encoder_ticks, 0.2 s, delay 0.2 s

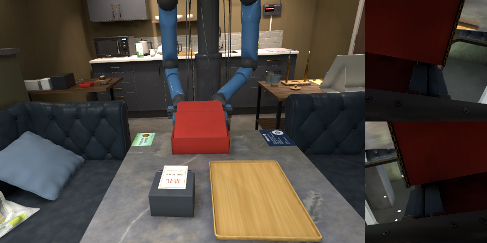R joints -16 -16 85 -134 -19 140, 507 -143 850, 99 5 -13, -5 100 3, 7. L joints -40 -10 80 -100 -45 113, 495 68 848, 99 8 -14, -8 100 -3, 7. Torso joints 726. Base. Camera 1431 4 1226, -92 -12 -37, -11 99 -5
1861,1863,3012,519,1832,3636,7,1592,1930,2954,912,1539,3335,7,726,0,0,2048

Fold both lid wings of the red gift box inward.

1861,1864,3008,525,1834,3629,22,1592,1929,2961,925,1542,3324,22,726,0,0,2048
